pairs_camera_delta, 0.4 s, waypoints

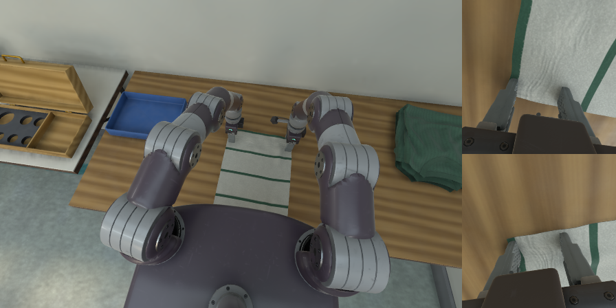R 257 -49 1006, 0 47 88, -15 87 -46, 56. L 8 -91 1028, 0 46 89, -15 88 -46, 56. Base. Head 8 62. Camera 880, 0 -47 -88

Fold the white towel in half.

R: position x=+0 y=+1 z=+2 rotation rx=-0.2 ry=+0.0 rz=+0.0 grip=-6 | L: position x=-1 y=+1 z=+2 rotation rx=-0.1 ry=+0.0 rz=+0.0 grip=-7 | base forward=+0 left=+0 turn_left=+0.0
